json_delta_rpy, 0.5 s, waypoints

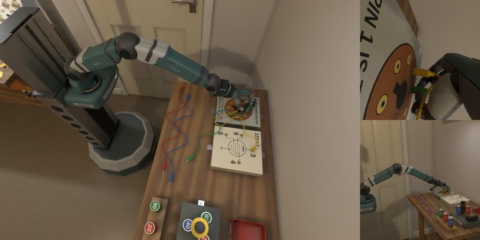R 882 -46 846, 55 -53 -64, 75 66 10, 0, tips 14 36 106, 19 54 109, 7 44 63. Base. Camera 675 -560 1556, -13 50 -85, 98 17 -5

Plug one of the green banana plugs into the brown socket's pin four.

{"arm": {"position": {"x": -4.6, "y": 2.4, "z": 6.2}, "rotation": {"roll": -0.3, "pitch": 1.0, "yaw": 0.3}, "grip": 0.33, "thumb": {"thumb_x": 0.6, "thumb_y": -22.7, "thumb_z": 8.5}, "index": {"index_x": -3.6, "index_y": 29.1, "index_z": 5.8}, "middle": {"middle_x": 0.0, "middle_y": -1.2, "middle_z": 8.7}}, "base": {"forward": 0.2, "left": 0.0, "turn_left": 0.0}}
